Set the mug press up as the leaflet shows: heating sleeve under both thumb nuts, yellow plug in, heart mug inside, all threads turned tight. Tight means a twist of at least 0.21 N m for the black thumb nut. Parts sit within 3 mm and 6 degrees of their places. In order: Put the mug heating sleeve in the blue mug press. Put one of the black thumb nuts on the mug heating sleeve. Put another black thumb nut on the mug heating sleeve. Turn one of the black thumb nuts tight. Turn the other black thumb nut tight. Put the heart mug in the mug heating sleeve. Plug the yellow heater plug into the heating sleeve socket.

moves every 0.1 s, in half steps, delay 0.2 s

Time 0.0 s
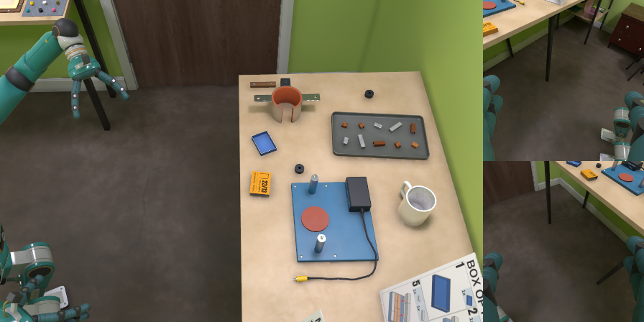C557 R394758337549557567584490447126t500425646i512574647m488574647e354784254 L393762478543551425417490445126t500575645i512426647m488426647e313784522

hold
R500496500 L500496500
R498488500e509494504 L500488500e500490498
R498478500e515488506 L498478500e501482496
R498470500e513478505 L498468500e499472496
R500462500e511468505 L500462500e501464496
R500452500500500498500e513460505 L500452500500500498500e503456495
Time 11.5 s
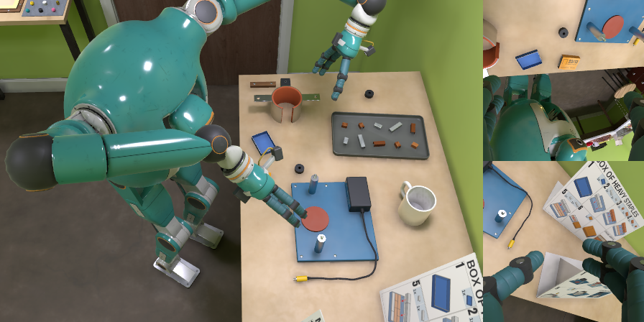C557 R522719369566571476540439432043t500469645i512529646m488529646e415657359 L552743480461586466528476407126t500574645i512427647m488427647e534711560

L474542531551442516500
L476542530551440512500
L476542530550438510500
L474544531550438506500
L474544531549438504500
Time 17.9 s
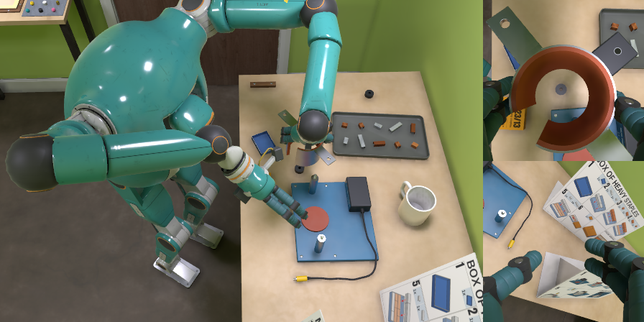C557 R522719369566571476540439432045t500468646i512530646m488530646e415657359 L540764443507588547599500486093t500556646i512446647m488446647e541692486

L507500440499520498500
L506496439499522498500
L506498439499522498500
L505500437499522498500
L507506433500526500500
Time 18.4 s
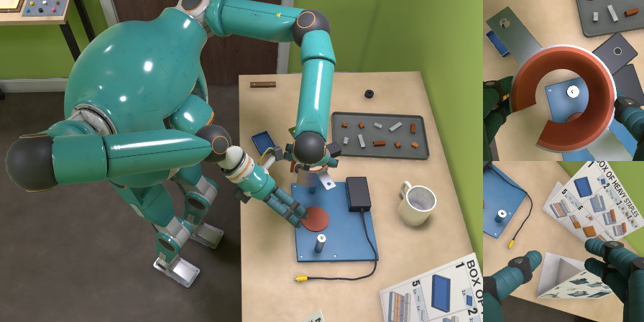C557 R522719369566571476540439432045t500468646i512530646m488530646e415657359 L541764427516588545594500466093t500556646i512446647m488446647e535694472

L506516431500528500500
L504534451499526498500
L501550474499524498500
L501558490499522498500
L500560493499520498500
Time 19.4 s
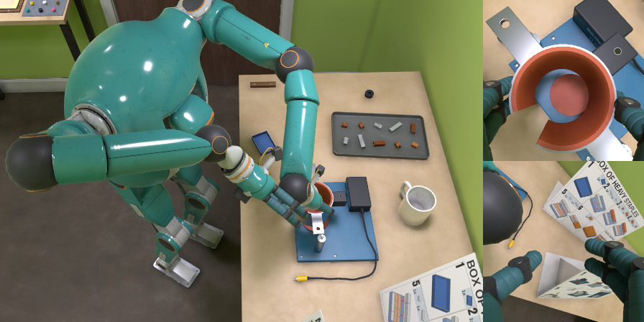C557 R522719369566571476540439432045t500468646i512530646m488530646e415657359 L543784409532588536575500434093t500556646i512446647m488446647e527708458

hold
L507502496
L515504494
L517506493
L514504492
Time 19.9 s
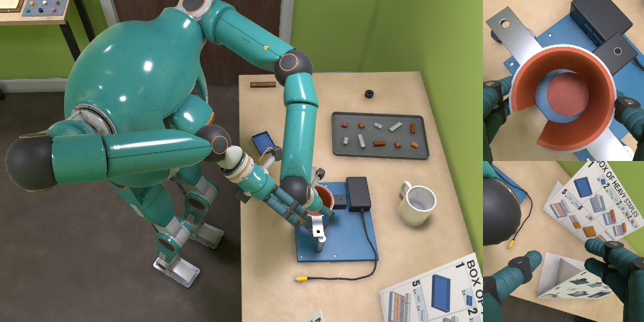C557 R522719369567571476540439432045t500468646i512530646m488530646e415657359 L545785408532588535575499434093t500556646i512446647m488446647e527709458

L509502495
hold
hold
hold
L498504501500498500500
L498512501
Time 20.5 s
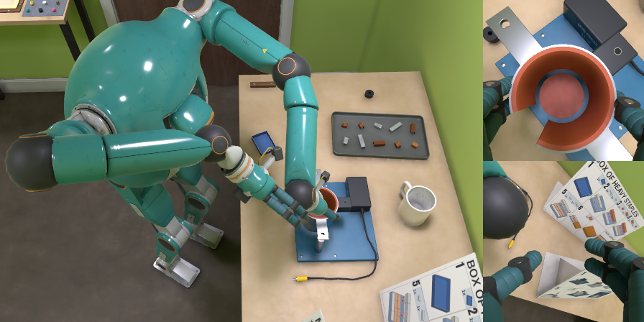C557 R522719369566571476540439432045t500468646i512530646m488530646e415657359 L547786407532588535575499434093t500556646i512446647m488446647e526710457

L499514498
L499512498
hold
L500502500
hold
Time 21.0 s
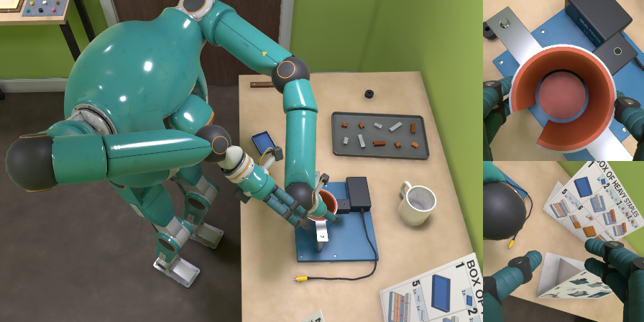C557 R522719369566571476540439432045t500468646i512530646m488530646e415657359 L547789407531588536576500435093t500556646i512446647m488446647e525713457

hold
L500506500
L498514501
L498512501
hold
hold
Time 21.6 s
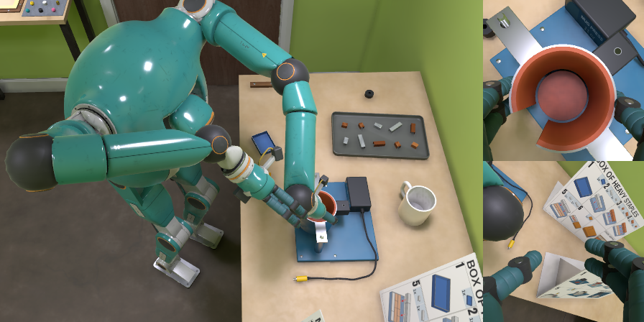C557 R522719369566571476540439432045t500468646i512530646m488530646e415657359 L547791407531588536576500435093t500556646i512446647m488446647e525714456

L500500500t500474499i500522500m500522500
Lt500491501i500507501m500507501
Lt500501500i500499500m500499500
Lt500502500i500498500m500498500
Lt500503500i500497500m500497500
Lt500503500i500496500m500496500
Lt500512499i500489500m500489500
Lt500510500
hold
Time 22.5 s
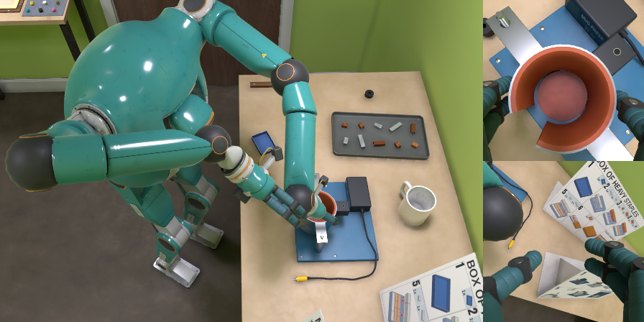C557 R522719369566571476540439432045t500468646i512530646m488530646e415657359 L547791407531588536576499435107t500563646i512439647m488439647e525714456

Lt500501500
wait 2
L500496500
L500480500
L502460503498500501500
L507436519497494499500
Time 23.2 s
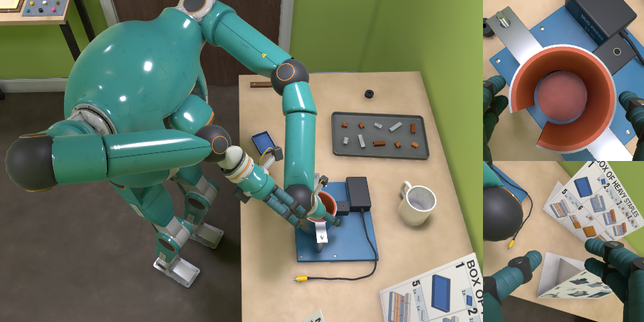C557 R522719369566571476540439432045t500468646i512530646m488530646e415657359 L547790407531588536576499435120t500569645i512432647m488432647e525713456

L511420542494486497500
L516424572485472495500
L523438595479460492500
L528464611479452492500
L530486619479448492500
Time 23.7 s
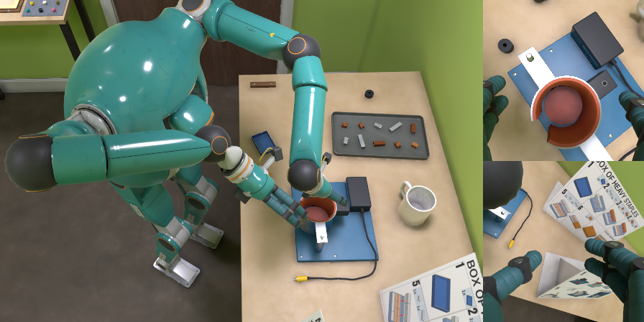C557 R522719369567571476540439432045t500468646i512530646m488530646e415657359 L549773418529590532584492447120t500569645i512432647m488432647e537697474

L530498622480446493500
L530498622480448493500e524478632
L530500622480448493500e511480633
L529500620481448495500
L530498622481448495500
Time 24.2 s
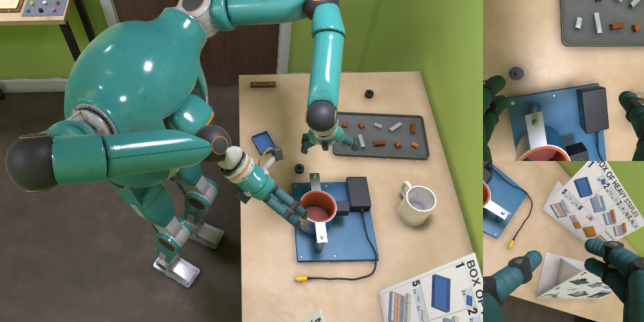C557 R522720369566571476540439432045t500468646i512530646m488530646e415657359 L557770450523594526597478494120t500569645i512432647m488432647e546691510

L530502622482448497500
L529500620482448497500
L529498620485446497500
L529498620486446499500
L530500619486446499500e445498597
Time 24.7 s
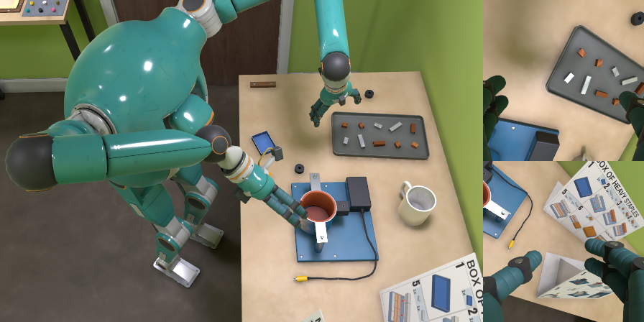C557 R522719369567571476540439432045t500468646i512530646m488530646e415657359 L565770483516597517587478545120t500569645i512432647m488432647e539690545

L531500621486446499500e442498587
L529500620487446501500e442502576
L529500620488446503500
L529502620488446503500
L529516617489446502500
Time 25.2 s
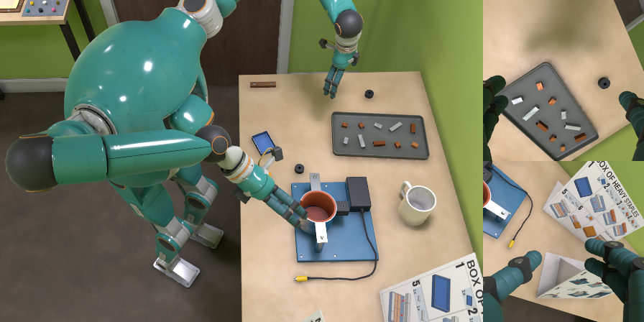C557 R522719369567571476540439432045t500468646i512530646m488530646e415657359 L573770515508599510553487584120t500569645i512432647m488432647e523691568

L529534613490444503500
L526554603491446505500
L523566591491452505500
L516558572495464503500
L511542551498480501500
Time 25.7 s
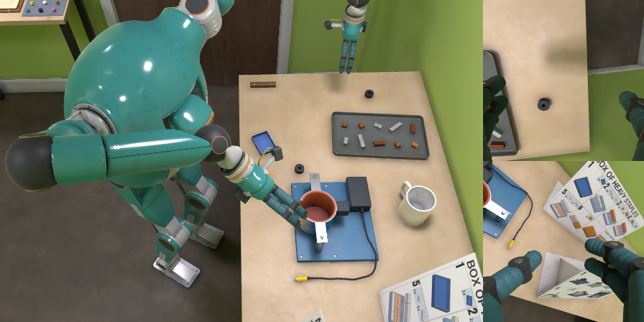C557 R522719369567571476540439432045t500468646i512530646m488530646e415657359 L581778545501600502505498600120t500569645i512432647m488432647e518694574

L506522526499492498500
L502508508
hold
hold
B501500500
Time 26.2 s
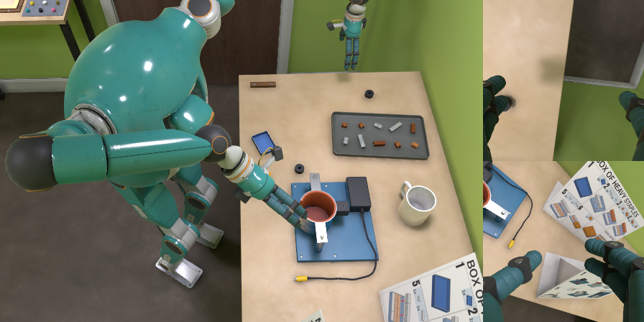C557 R522719369567571476540439432045t500468646i512530646m488530646e415657359 L583786554500600500492500600120t500569645i512432647m488432647e518695574

B509497499
B523492498
L504500495501500502500 B537487497
B546484497
B549484497
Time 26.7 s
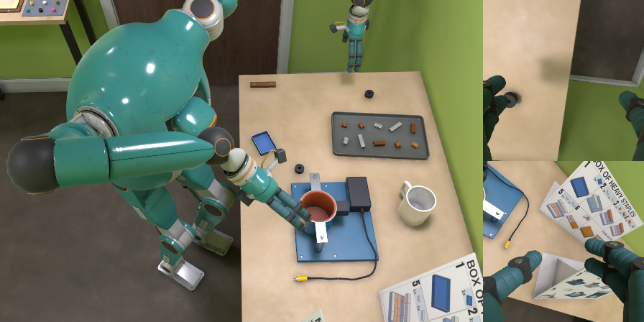C557 R526719363567570475540438432045t500468646i512530646m488530646e421657352 L589786547501600500492500600120t500569645i512432647m488432647e525695567

B544486497
B532489498
B516494499
hold
hold
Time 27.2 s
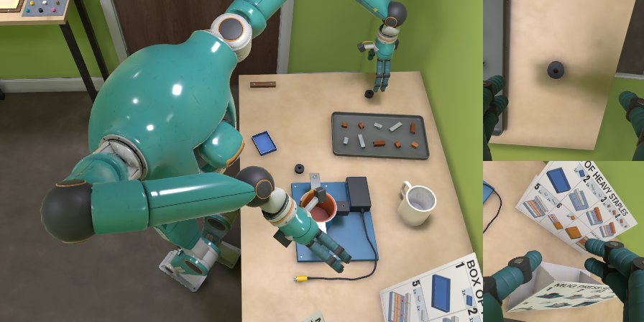C557 R542720345566571475540439431045t500468646i512530646m488530646e434657337 L605786529500600500493500600120t500569645i512432647m488432647e540695550

hold
hold
hold
hold
hold
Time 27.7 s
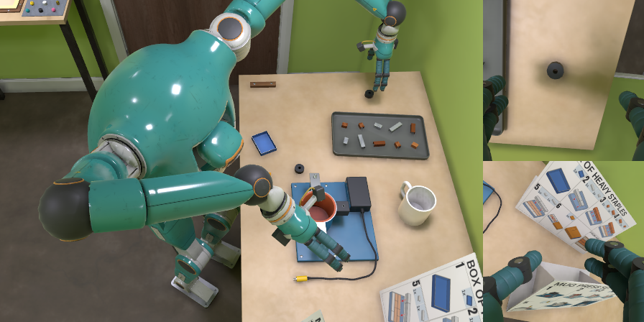C557 R540720346566571475540439431045t500468646i512530646m488530646e434657338 L604786530500600500493500600120t500569645i512432647m488432647e540695551

hold
hold
hold
E511506
E531517
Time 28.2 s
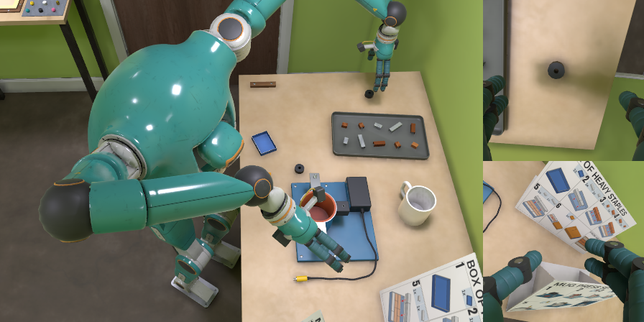C557 R540719346566571475539439432045t500468646i512530646m488530646e434657337 L604786530500600500493500600120t500569645i512432647m488432647e540695551

E550527
E552528
E536519
hold
hold
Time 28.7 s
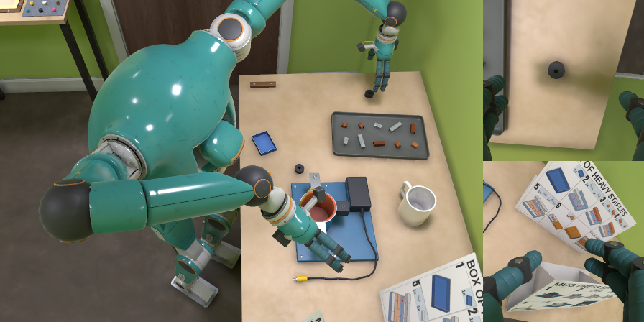C557 R540719346566571475539439432045t500468646i512530646m488530646e434657337 L604786530500600500493500600120t500569645i512432647m488432647e540695551

hold
hold
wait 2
B499501498
B495506489
B490514475
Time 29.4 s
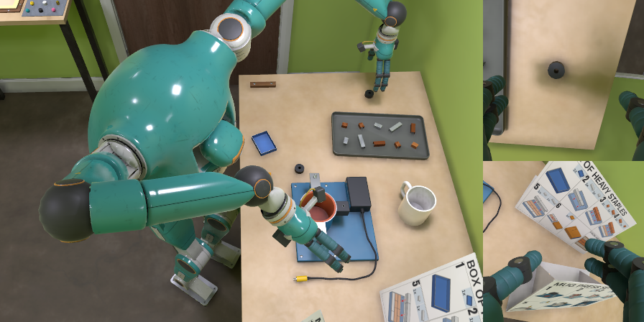C557 R540719346566571475539439431045t500468646i512530646m488530646e433657338 L604786530500600500493500600120t500569645i512432647m488432647e540695551

B485522460
B481528450
B479531446
B480530447
B483526453
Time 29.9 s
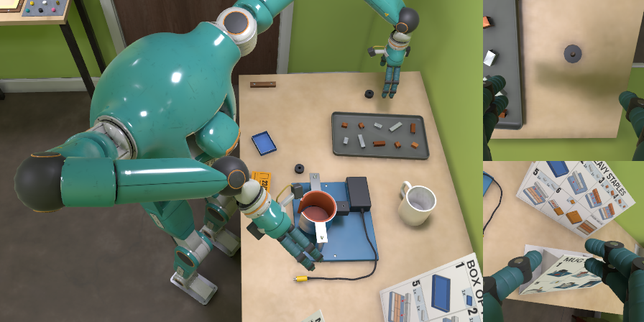C557 R523719348562571465529439426045t500468646i512530646m488530646e417657356 L614786521500600500508500600120t500569645i512432647m488432647e554695551

B487520464
B492511479
hold
hold
hold
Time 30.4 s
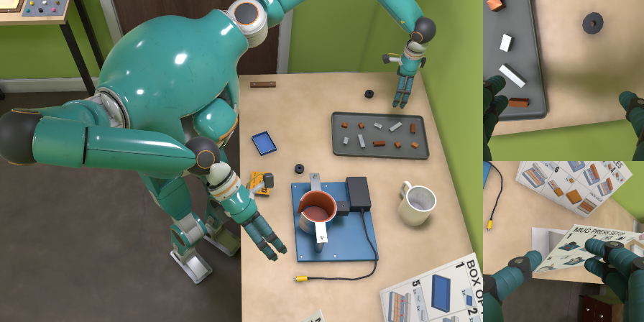C557 R511719352557571458520439424045t500468646i512530646m488530646e406657371 L621786513500600500519500598120t500569645i512432647m488432647e565695549

hold
hold
hold
hold
hold
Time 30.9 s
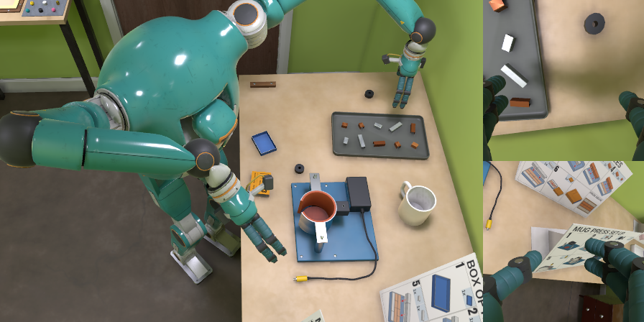C557 R512719351557571459520439424045t500468646i512530646m488530646e406657370 L621786513500600500519500598120t500569645i512432647m488432647e564695549

hold
R495496496
R488492489499502498500
R479486478496502498500
R470482469496502498500
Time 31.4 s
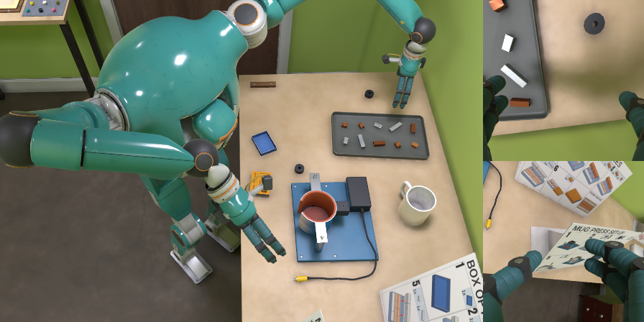C557 R510718350558570458520438424045t500468646i512530646m488530646e405657370 L621786512500600500519500598120t500569645i512432647m488432647e564695549

R462478463495504496500e457508500
R454478459495506496500e448510501
R446478454495506496500e439520494
R438482450495506496500e434532491
R434488450498504497500e430540491
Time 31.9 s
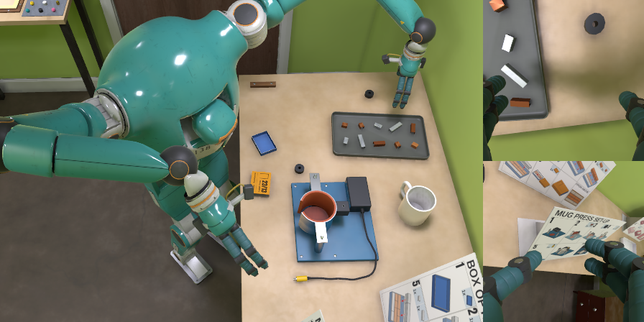C557 R500713340558566453515434426045t500468646i512530646m488530646e392661369 L621786513500600500519500598120t500569645i512432647m488432647e564695549

R433502453501504497500e431552485
R435512459e431562483
R442526466503500498500e437570481
R457542478508496497500e450582475
R474552493509490499500
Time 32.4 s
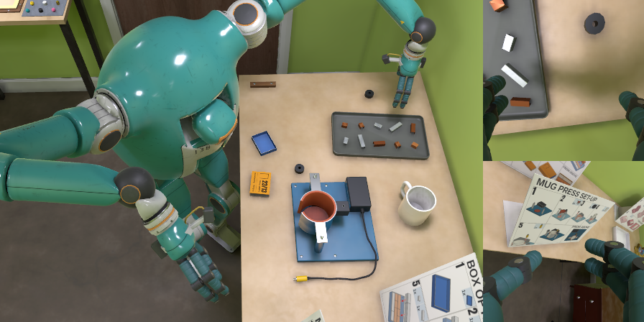C557 R482714328560564452511434426045t500468646i512530646m488530646e373676365 L621786512500600500519500598120t500569645i512432647m488432647e564695549

R493560507509484499500e477596465
R512564526509476499500e495600463
R535566546510470501500e516602456
R549568561508464502500e535598458
R566558579507458500500e551592457
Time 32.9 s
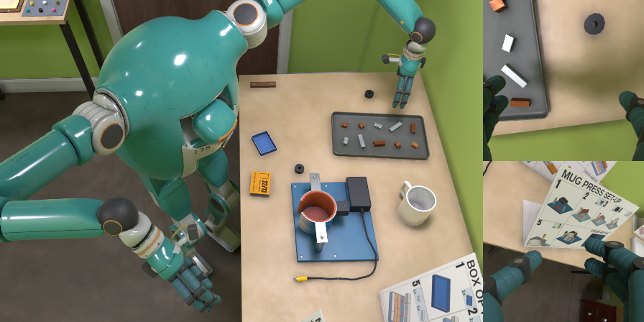C557 R482730332567567469524440423045t500468646i512530646m488530646e369703355 L621786512500600500519500598120t500569645i512432647m488432647e564695549

R574550595503454501500
R577540610500450500500
R574536621498448501500
R569526627494446502500e597546473
R560520628491446501500e598530479
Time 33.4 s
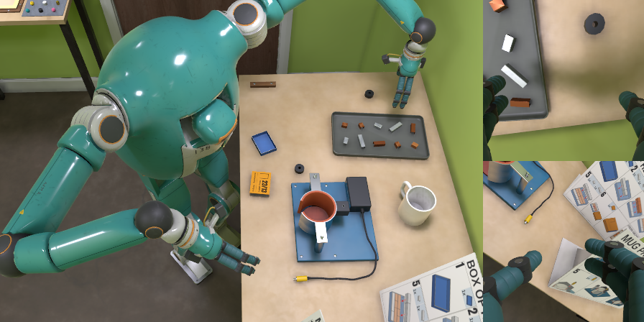C557 R501743360573568501555442440045t500468646i512530646m488530646e388725344 L621786512500600500519500598120t500569645i512432647m488432647e564695549

R549514626488448500500e597522484
R537512619486452500500e594516491
R526508610486454500500e588508495
R517508599488458500500e578502499
R510510584488464500500e568498501
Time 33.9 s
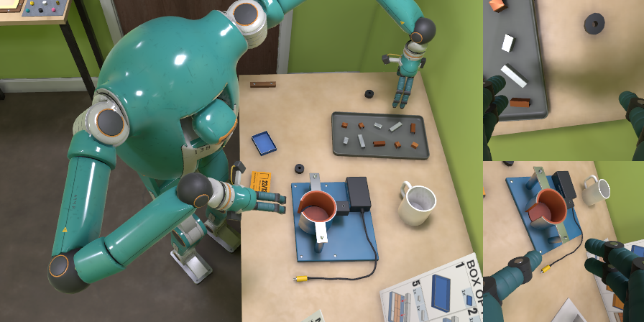C557 R513747393566570526575437479045t500468646i512530646m488530646e414730341 L621786512500600500519500598120t500569645i512432647m488432647e564695549

R505506570488470500500e555494504
R503506555490476499500e544496505
R501504538494484499500e531496504
R500506522497490499500
R499500510
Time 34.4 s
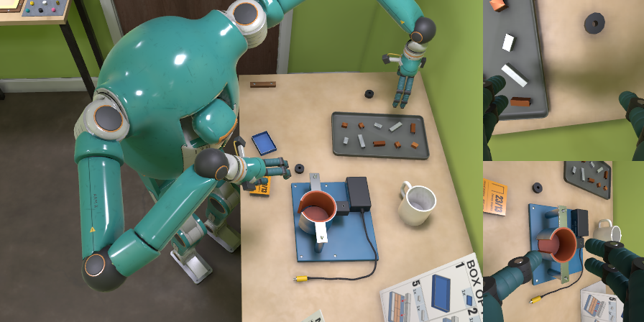C557 R515749410558573535577437504045t500468646i512530646m488530646e429729341 L621786513500600500519500598120t500569645i512432647m488432647e564695549

hold
hold
hold
R511514517498500504500 L481516515500486500500t500492500i500507500m500507500
R521530539494498509500 L460534533500470500500t500487500i500512500m500512500
R531544561487496516500 L445550551500448500500i500511500m500512500
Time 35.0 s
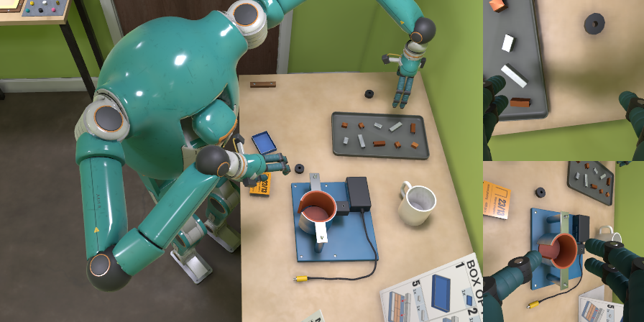C557 R515749412558574535577437506045t500468646i512530646m488530646e432729342 L620786513500600500518500598119t500569645i512432647m488432647e564695550

R538554573482496524500 L438556555500434500500t500493500i500511500m500511500
R543560580478496529500 L444550546500444500500t500496500i500512500m500512500
R544564581476494530500 L456538536500464500500t500496500i500512500m500512500
R541568578476494530500 L477520520500484500500t500495500i500511500m500512500
R538574573476494530500 Lt500493500i500512500m500512500
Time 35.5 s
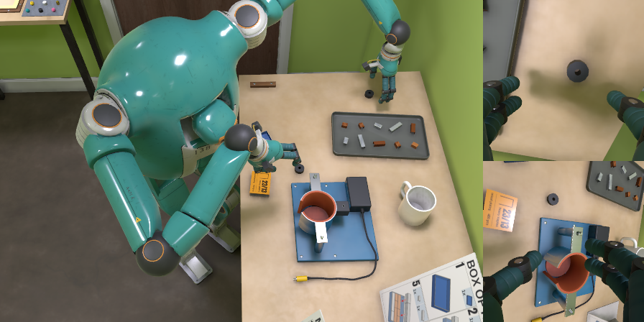C557 R524764430540588525588455517045t500468646i512530646m488530646e464729356 L606799525500600500472500596087t500555646i512451647m488451647e557694558

R533582562478494529500 L500500500500500500500t500491500i500512500m500512500
R527590552479494530500 Lt500491500i500510500m500505500
R522594545481494529500 Lt500491500i500505500m500505500
R522590541483494525500 Lt500491500i500503500m500504500
R518572531488496518500 Lt500500499m500501500
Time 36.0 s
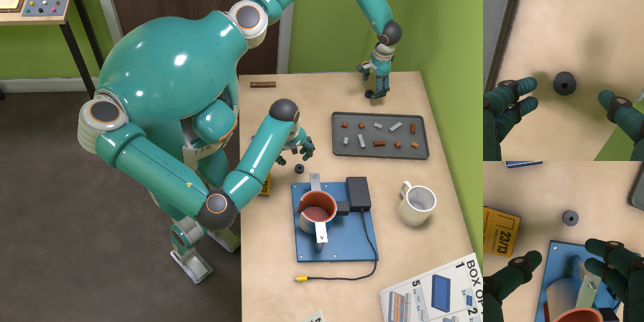C557 R533786447511599507595487529045t500468646i512530646m488530646e486731382 L604801526500600500468500595060t500544646i512467647m488465647e557694558

R513550523494498509500 Lt500492499i500508499m500508499
R508526512 Lt500496500i500501500m500501500
R502510503500500500500 Lt500495500
Lt500496500i500501500m500502500
Lt500498500i500499500m500499500
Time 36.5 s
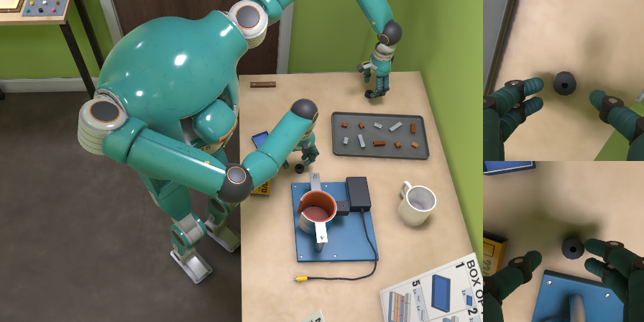C557 R536801453500600500595500532045t500468646i512530646m488530646e490735394 L604801526500600500468500595046t500535645i512471647m488471647e557694558

R502500499t500504500i500497500m500497500 L500502500t500497500i500503500m500503500
R510510501t500506498i500496499m500496499 L498514501
R517522501t500503500i500497500m500497500 L497530502t500490498i500508498m500508498
R514530503t500507498i500494499m500494499 L497536502t500498500i500502500m500502500
R506530501t500499501i500501501m500501501 L498532504t500490498i500507498m500507498
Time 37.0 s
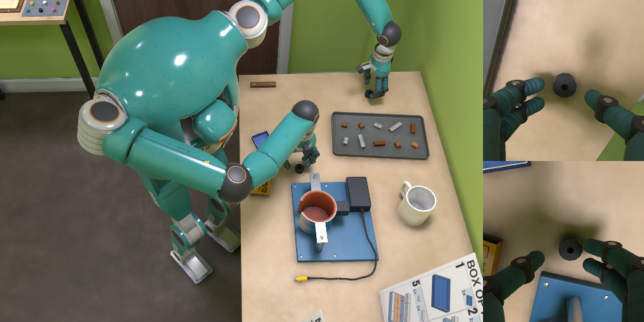C557 R538803453499600500595500532038t500473645i512527646m488527646e491736396 L604804527500600500468500595038t500529645i512474646m488474646e558695557

R500520500i500501501m500501501 L497518502t500502501i500497501m500497501
Rt500497501
hold
hold
Rt500504500i500495500m500495500 Lt500496500i500504500m500504500
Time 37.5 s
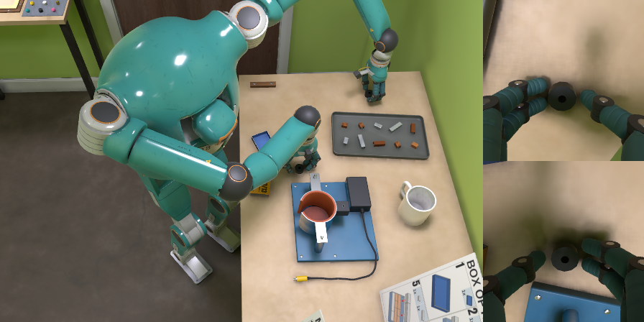C557 R538807453500600500595500532038t500472645i512527647m488527647e490738397 L603808527500600500468500595037t500528645i512474647m488473647e560696556

Rt500505500i500494500m500494500 Li500505500m500505500
Rt500505500i500494500m500494500 Lt500495500i500505500m500505500
Rt500505500i500494500m500494500 Lt500496500i500505500m500505500
Rt500505500i500494500m500494500 Lt500496500i500505500m500505500
Rt500505500i500494500m500494500 Lt500496500i500505500m500505500
Rt500499500i500494500m500499500 Lt500501500i500505500m500502500
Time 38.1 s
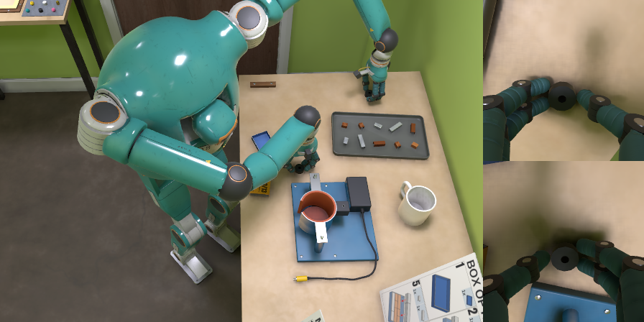C557 R538807453500600500595500532025t500478645i512520647m488520647e490738397 L603808527500600500468500595025t500522645i512479647m488479647e560696556

Rt500501499i500498499m500497499 Lt500498499i500502499m500502499
Rt500507498i500496498m500493498 Lt500492497i500505498m500506498
Rt500513496i500494497m500491497 Lt500487496i500507497m500508497
R500498500t500516495i500491497m500489496 L500498500t500490497i500506498m500506498
R500486500t500514495i500491497m500488496e498500501 L500488500m500507498
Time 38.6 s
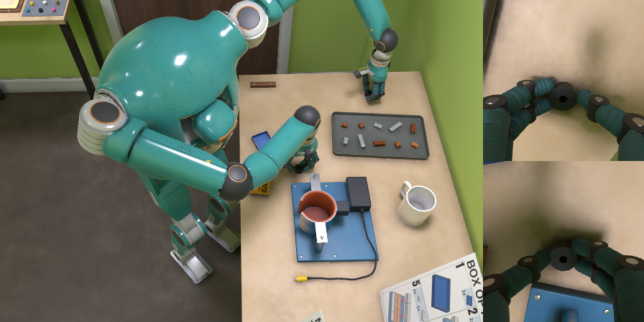C557 R539807453500600500595500532021t500479646i512516647m488518647e490738397 L603808527500600500468500595021t500520645i512482646m488482646e560696556

R500470500 L499472496
R501444497 L491452482500504500500i500506498m500508497
R501418494500504500500 L479436464500512500500
R500396488500510500500 L466424441500524500500m500509497
R496390476500514500500 L456422426501534502500t500491497i500506498
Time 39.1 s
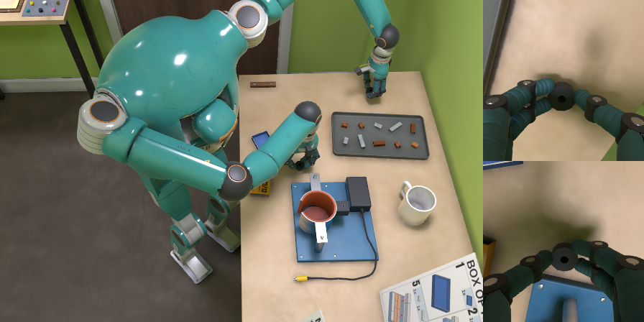C557 R539798453500600500595500531020t500481645i512516646m488519647e491732395 L602801524500600500470500595020t500519645i512483646m488481646e555693559

R484414446500516500500 L454422418501538502500t500489496m500510497
R468446414498516501500e466482419 L451426415498540501500i500507498
R456476393499516503500e449502404 L448442410498542501500i500506498m500511497
R453492385501516502500 L444458400501544502500t500489496
R464500383501516502500 L441480395501542502500
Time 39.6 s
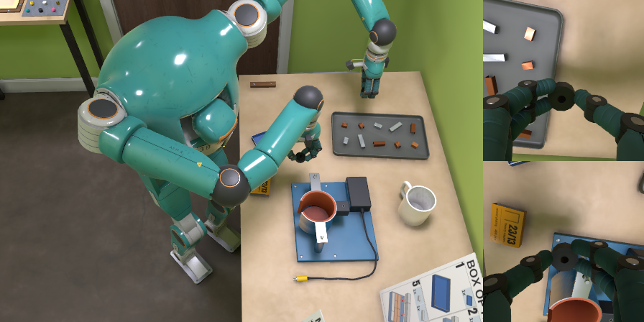C557 R534776438500600500598500519020t500481645i512516646m488519647e485724378 L590780504500600500503500600019t500519645i512485646m488481646e553690560

R483502382498516501500 L440494394498542501500
R518502385498516501500 L440500394498542501500e556510428
R549500392498516501500 L438500395500542500500e557506412
R564500396501514502500 L440500394500540500500e554504403
R564500401500514500500 L440502393499540503500e550508393
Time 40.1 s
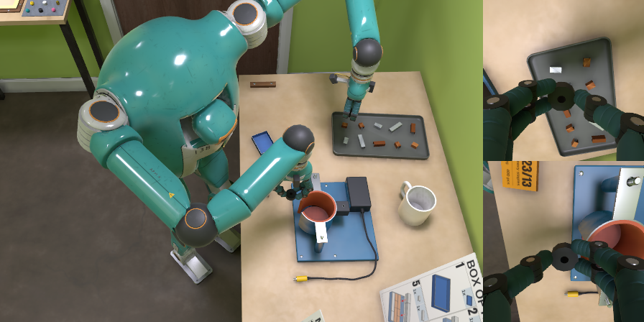C557 R531776407500600500600500504020t500481645i512516646m488519647e472723362 L573776476500600500542500591019t500519645i512484646m488481647e567693543

R553504420499510498500 L437500393498542501500e542510384
R536508445497506499500 L437502393498542501500e533510378
R519504471 L440500393498540501500e523508378
R506502491 L443502401500536500500e511510378
L453508421500526500500e503512402
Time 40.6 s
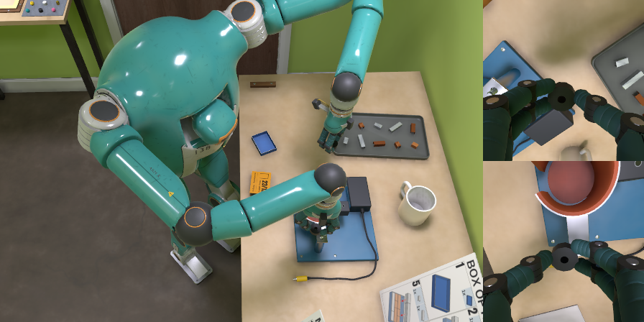C557 R544777386499600500600501494020t500481645i512516646m488519647e474722363 L557776447500600500573500568019t500519645i512484646m488481647e578695511

L467512443498516501500
L483510470
hold
hold
hold
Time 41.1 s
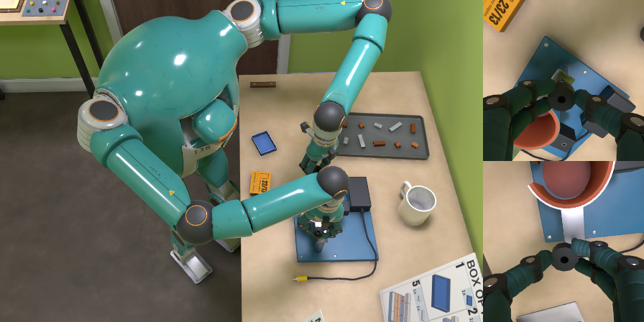C557 R544777386499600500600500494020t500481645i512516646m488519647e474722364 L547778431500600501584500555019t500519645i512484646m488481647e578697495

R507504500502500499500
R514508500
R516508502502500496500
R516506502
R510506501
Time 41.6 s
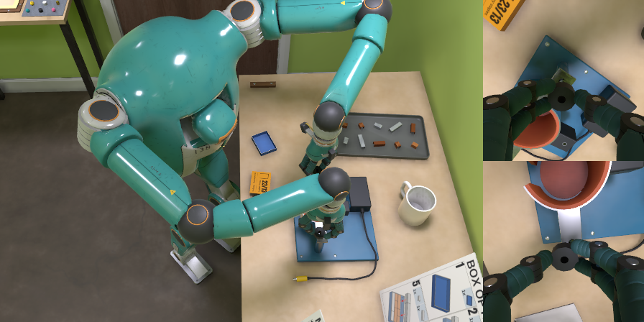C557 R546778386500600501600500494020t500481645i512516646m488519647e475722365 L547778431500600500584500555019t500519645i512484646m488481647e578697496

hold
R500500500
hold
R500500500500498500500 Lm500512495
R500500500500490500500 L500506500499490498500
R500502500500482500500 L498512501497480499500
